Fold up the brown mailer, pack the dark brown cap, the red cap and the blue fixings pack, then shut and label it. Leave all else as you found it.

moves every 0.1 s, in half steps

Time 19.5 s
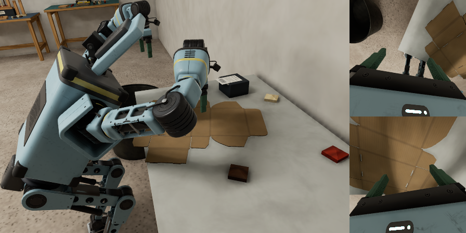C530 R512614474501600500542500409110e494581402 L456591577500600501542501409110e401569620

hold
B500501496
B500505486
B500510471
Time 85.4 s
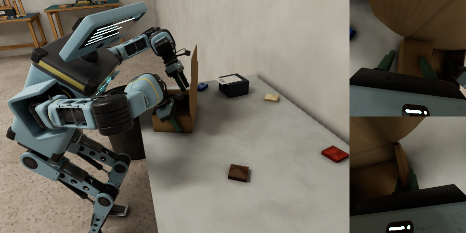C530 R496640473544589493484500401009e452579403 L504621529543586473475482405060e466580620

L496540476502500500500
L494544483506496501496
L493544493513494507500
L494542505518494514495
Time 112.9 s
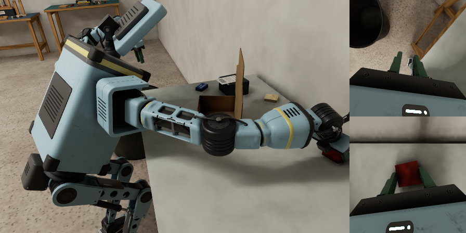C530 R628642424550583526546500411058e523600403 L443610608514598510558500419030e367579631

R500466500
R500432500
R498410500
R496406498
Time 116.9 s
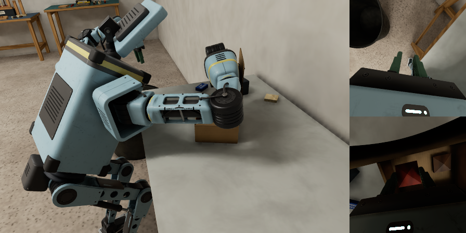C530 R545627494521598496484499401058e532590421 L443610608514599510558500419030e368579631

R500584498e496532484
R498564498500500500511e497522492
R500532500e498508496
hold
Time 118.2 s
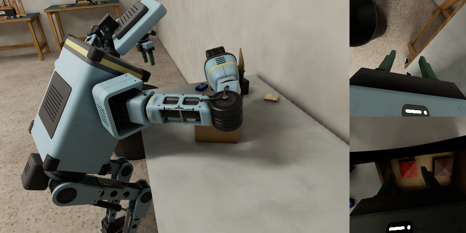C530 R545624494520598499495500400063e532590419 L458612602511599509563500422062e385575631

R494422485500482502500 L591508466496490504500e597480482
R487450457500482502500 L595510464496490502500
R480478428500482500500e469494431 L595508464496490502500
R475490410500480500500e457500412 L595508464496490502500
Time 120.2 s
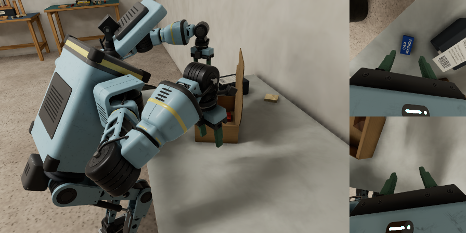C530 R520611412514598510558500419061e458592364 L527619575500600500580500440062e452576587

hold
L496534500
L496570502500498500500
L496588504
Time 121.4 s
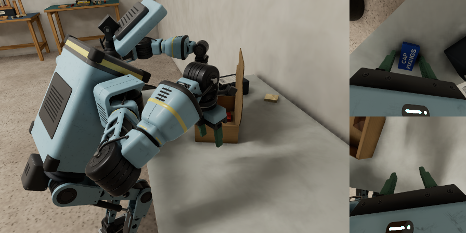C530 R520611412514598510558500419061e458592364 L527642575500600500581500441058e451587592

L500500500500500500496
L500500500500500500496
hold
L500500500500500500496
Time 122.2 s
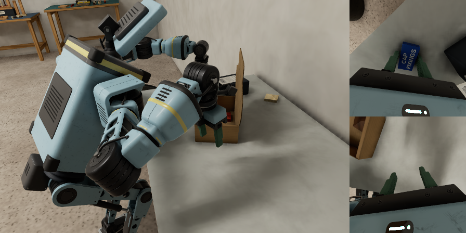C530 R520611412514598510558500419061e458592364 L527642575500600500581500441046e451587592

hold
L500500500500500500496
hold
L500500500500500500496
hold
hold
L500500500500500500506
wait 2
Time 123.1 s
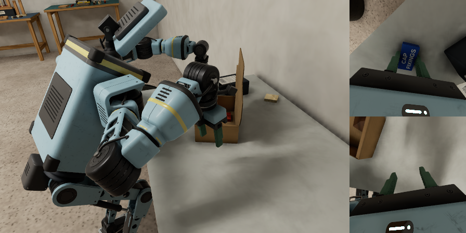C530 R520611412514598510558500419061e458592364 L527642575500600500581500441039e451587592

L500468500
L500436500
R500500500 L500414498
L498410500
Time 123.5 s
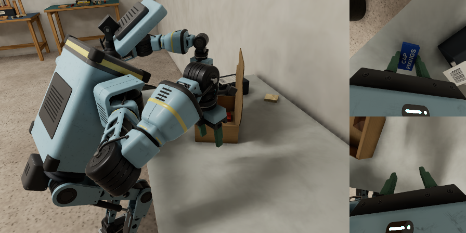C530 R520611412514598510558500419061e458592364 L527630575500600500581500441038e451582591

L486412505e490452497
L469424513500502500500e474454521
L442450522500506500500e451464555
L419476531498510502500
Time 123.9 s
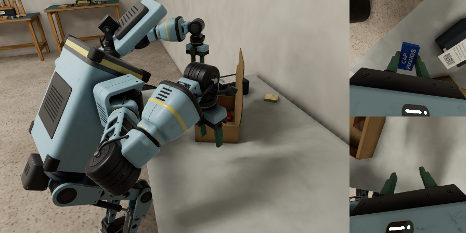C530 R520611412514598510558500419061e458592364 L522615577501600501580500440038e446572596

L405490536498510502500
R500500500 L401496536498510502500
L399498537498512502500
L399496537498512502500e412500563
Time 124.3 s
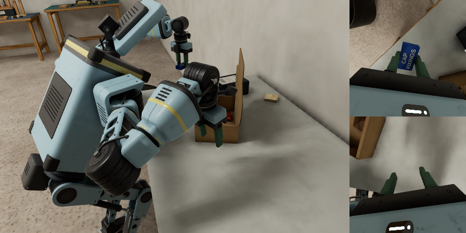C530 R520611412514598510558500419061e458592364 L499613586500600500574500433038e428572614

L397496537500510500500e407496556
L399496537500510500500
L401498536498510502500
L401498536498512502500
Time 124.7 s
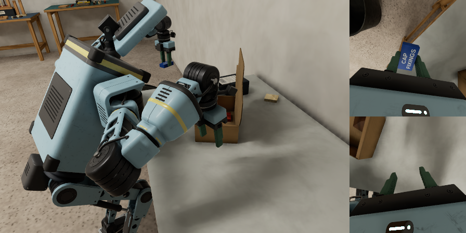C530 R520611412514598510558500419061e458593364 L477612594501600500569500427038e408573625

L401496536500512502500
L403496536500510502500
L405496534500510502500e405510516
L409496534500510500500
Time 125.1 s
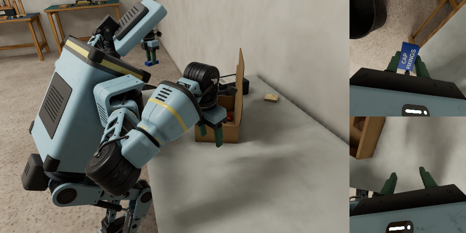C530 R520611412514598510558500419061e458592364 L456611603500600500562500422038e387576631

L419496531498508500500
L434498525498508502500
L461500514
hold
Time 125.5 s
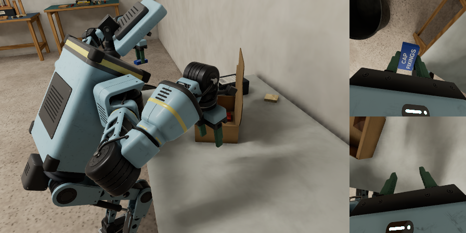C530 R520611412514598510558500419061e458592364 L442611608500600500558500419038e373579632

L500498500
hold
B500500499
B499501494
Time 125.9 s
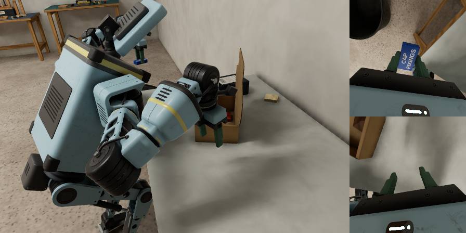C530 R520611412514598510558500419061e458592364 L442610608500600500558500419038e373579632

B499503484
B498506472
B498509461
B497511451
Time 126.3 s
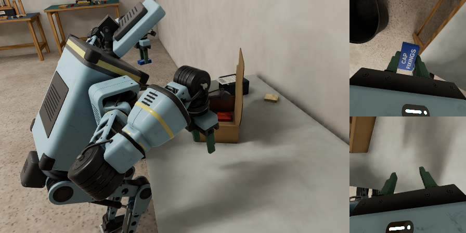C530 R514611406515598509553500415061e446592362 L448610606500600500553500415038e383579635

B497512442
B496513435
B496514429
B496515425
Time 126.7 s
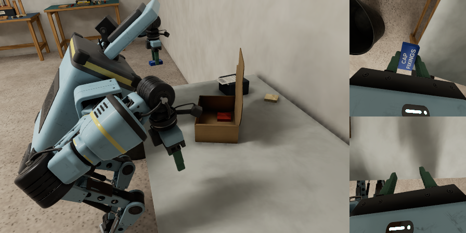C530 R490611388516598506534500406061e417592359 L467610597500600500534500406038e407579639

B496516423
B496516423
L500500500500500498500 B496516423
B496515426
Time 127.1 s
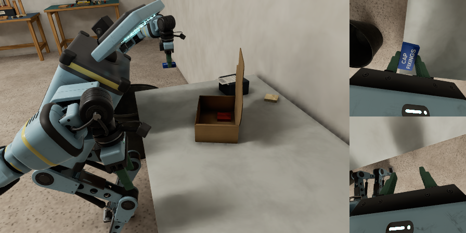C530 R459611374517598502511500401061e381592363 L486610583500600500511500401038e437579637

B496514432
L500500500 B496513439
B497511447
B498509457
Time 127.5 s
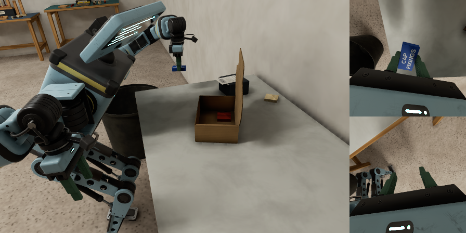C530 R435611369518598499494500400061e354592372 L497610570500600500494500400038e461579631

B498506467
B498504477
B499502489
hold
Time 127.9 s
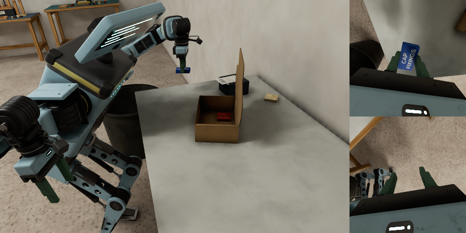C530 R421611368517598497485500401061e344592377 L502610562500600500485500401038e469579628

hold
hold
hold
hold
hold
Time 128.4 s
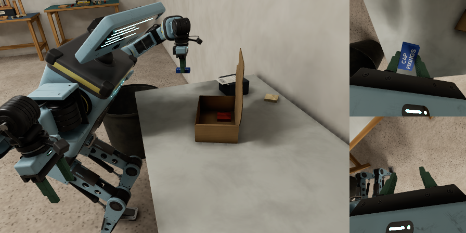C530 R422611368517598497485500401061e344592377 L502610562500600500485500401038e469579628

L517502474
L535504446
L547506427
L550506420
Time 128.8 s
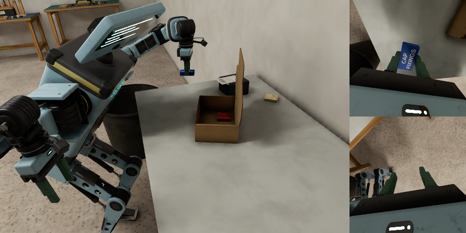C530 R422611367517598497485500401061e344592377 L509611552500600500485500401038e477577619

L552506418
L556504416e552484420
L557506412e548486417
L557506412e545488409
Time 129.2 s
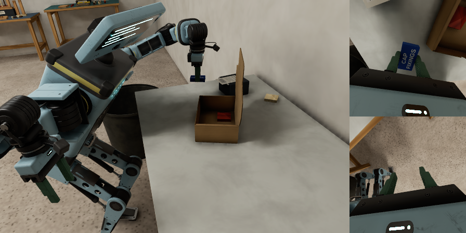C530 R422611368517598497485500401061e344592377 L520612534500600500485500401038e489575602

L553506408
L547506407500500498500
L534504402
L517502398
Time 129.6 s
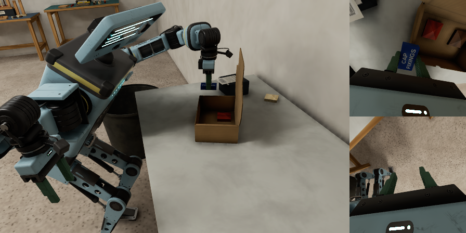C530 R422611368517598497485500401061e344592377 L530614513499600500485500401038e496574580

L501502395e510492406
L491502396e504488405
L488506407
L488518421
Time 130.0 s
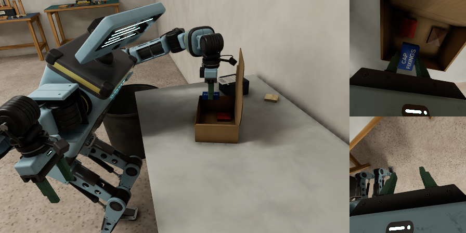C530 R422611367517598497485500401061e344593377 L529614491500600500485500401038e498573560

L493548450
L496576478
L500596496500502500500e511546505
L500598500e509544507
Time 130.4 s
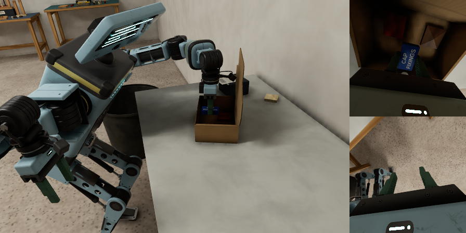C530 R422611368517598497485500401061e344592377 L527627484500600500485500401038e499581555

L498574500
L498548500500500500511
L500522502
hold
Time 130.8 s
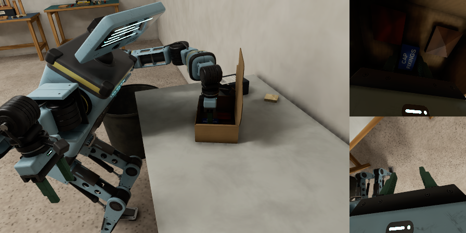C530 R422611368517598497485500401061e344592377 L527641484500600500484500401049e500586556

L500500500
hold
hold
R526500517498496498510e511480493 L500470500499500492500
R554498535498492498500e525450485 L500438500498500484500
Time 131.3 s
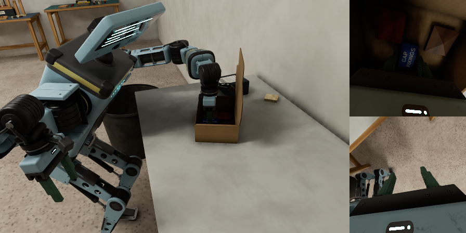C530 R426611370518598496487499401070e345591376 L527637484504600500484500401049e500585556

R571498545498488498500e545452471 L502416500496498480500
R578498550498486498500 L502410502496498480500
R584498554498486496500 L500408502498500478500
R586500553496486496500 L503420512498500478486e486446520
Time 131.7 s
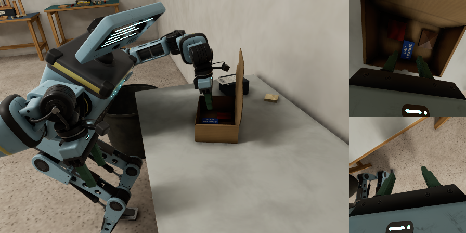C530 R443610381520598496497497400071e359584367 L527618484520598497485500401049e498574560

R588500555496486496500 L508446537498500478500
R588498557498484496500 L515474567498500478500
R588498557498484496500 L521492588496500478500
R591496559496484496500 L524498596496500476500
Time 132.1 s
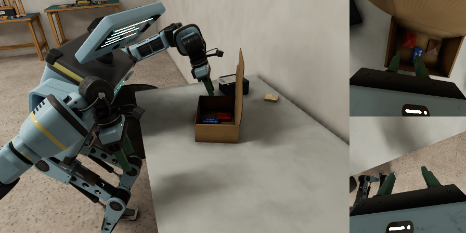C530 R463610393522597497508494401071e389591357 L531612500537593494485500401035e496569575

R587494561496486496500e661546501 L523508586498500478500e481508592
R583490564495484494500e640520516 L523518570498500482500e483510572
R577482568493480495500e621492524 L528542541499500490500e494520541
R572476573489476493500e608472531 L536570514
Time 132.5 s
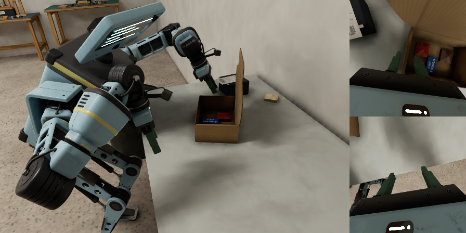C530 R478608405525597496519491402071e420596359 L536616512547588493485500401035e493572590

R566468576485472492500e596452538 L542588498
R559462580483470492500e581436540 L542586494500500500464e509526491
R549458581483468492500e569426547 L524554498e513528491
R545456582485468490500e555422549 Le508524499
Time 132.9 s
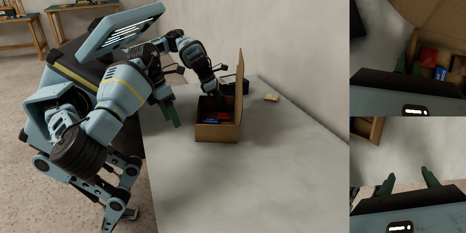C530 R493599425533594490542476413071e439583368 L544633511546588493485500401010e496579588

R545452584485468490500e548418553 L500500500
R545452584483468490500e553430563
R543454582483470492500e555450567
R545454582483470492500e556460573
